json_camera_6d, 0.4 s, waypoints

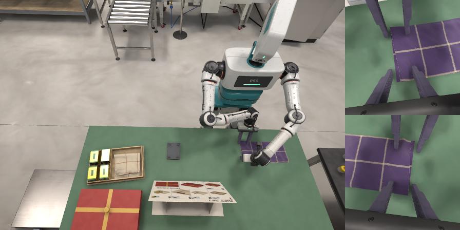R 505 194 1310, 1 79 61, -100 -2 5, 48. L 500 293 1247, 5 21 98, 100 3 -5, 51. Base. Camera 2017, 2 -53 -84
{"right": {"position": [0.505, 0.194, 1.310], "rotation": [-0.056, 0.609, -0.791, -0.998, -0.024, 0.053], "gripper": 0.048}, "left": {"position": [0.500, 0.293, 1.247], "rotation": [0.040, -0.977, 0.208, 0.998, 0.029, -0.054], "gripper": 0.051}, "base": [0.000, 0.000, 0.000]}

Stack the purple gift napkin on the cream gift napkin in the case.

{"right": {"position": [0.510, 0.196, 1.314], "rotation": [-0.079, 0.615, -0.784, -0.996, -0.019, 0.085], "gripper": 0.020}, "left": {"position": [0.505, 0.295, 1.250], "rotation": [0.041, -0.977, 0.207, 0.997, 0.026, -0.075], "gripper": 0.026}, "base": [0.000, 0.000, -0.001]}
